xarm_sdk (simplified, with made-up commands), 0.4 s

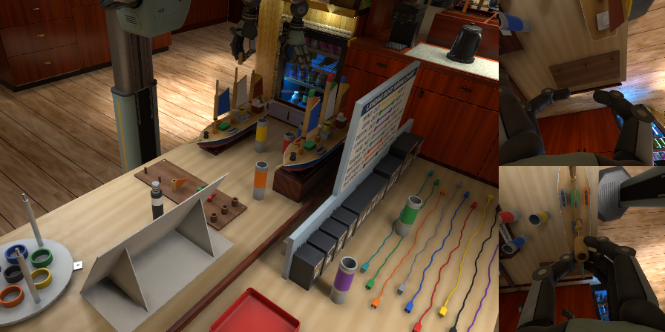R 456 71 1197, -9 -2 -100, -99 12 8, 0, tips 0 -10 144, 23 12 146, 0 7 146, -23 7 146. L 581 293 1141, 0 0 -100, -90 43 0, 32, tips 0 26 129, 23 -103 129, 0 -24 131, -23 -103 129. Base. Camera 1236 -1260 1726, -38 72 -57, 86 51 7
right.set_servo_cartesian([456.4, 70.7, 1197.4, 175.1, -1.6, -96.6])
right.set_gripper_position(0)
right.move_thumb(0.0, -9.6, 144.3)
right.move_index(23.0, 11.7, 145.8)
right.move_middle(0.0, 7.3, 146.4)
right.move_ring(-23.0, 7.2, 146.2)
left.set_servo_cartesian([581.2, 292.6, 1141.3, -179.9, -0.3, -115.2])
left.set_gripper_position(214)
left.move_thumb(0.0, 25.6, 129.2)
left.move_index(23.0, -102.6, 128.9)
left.move_middle(0.0, -23.9, 130.7)
left.move_ring(-23.0, -102.6, 129.2)
base.move(0.0, 0.0, 0.0)

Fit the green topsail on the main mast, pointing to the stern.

right.set_servo_cartesian([452.3, 57.0, 1193.5, 175.5, -1.4, -97.6])
right.move_thumb(0.0, -3.2, 141.4)
right.move_index(23.0, 6.3, 143.5)
right.move_middle(0.0, 4.1, 145.2)
right.move_ring(-23.0, 4.2, 145.1)
left.set_servo_cartesian([581.4, 292.7, 1141.3, -179.9, -0.2, -115.2])
left.set_gripper_position(215)
left.move_thumb(0.0, 25.9, 129.5)
left.move_middle(0.0, -23.8, 130.5)
left.move_ring(-23.0, -102.7, 129.4)
base.move(0.0, 0.1, 0.0)
